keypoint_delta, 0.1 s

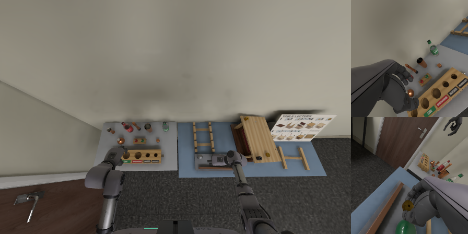R 296 978 29, 1 100 0, -100 1 2, 21, tips 14 29 124, 22 65 126, 5 65 125, -11 40 59, -27 39 53. L -306 723 52, -12 99 -7, -7 -8 -99, 42, tips 15 -19 124, 23 -75 126, 5 -75 125, -11 -40 66, -27 -37 59. Base. Head 0 67. Camera 1074, 0 92 39, 100 0 0

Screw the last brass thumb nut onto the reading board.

R501440500485500500515500500t505533486i498481493m500485493r500501498l500500499 L500500500501500504500500495t500500500i500500500m500499501r500500500l500500500 B500500500 E501500
